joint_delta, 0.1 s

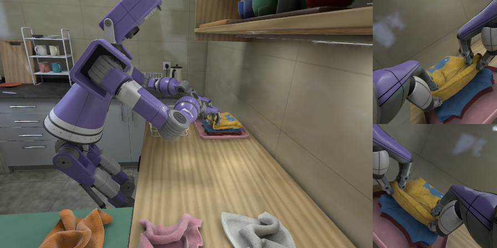R joints 77 25 -70 102 10 -65 68, 576 23 77, 27 16 -95, 94 15 30, 6, tips 15 33 123, 22 53 127, 3 56 125, -13 60 123. L joints 64 48 -50 103 38 -42 32, 587 147 77, 24 -21 -95, -90 31 -30, 8, tips 16 -33 124, 22 -55 127, 4 -56 126, -13 -59 122. Torso joints 427. Base. Camera 170 -1037 528, 22 90 -38, 97 -22 4

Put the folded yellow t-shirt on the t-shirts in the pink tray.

R500500500500501501499531t500486501i498522498m501517500r501509499 L500500500500501500499529t499513499i498479498m500484499r500491499
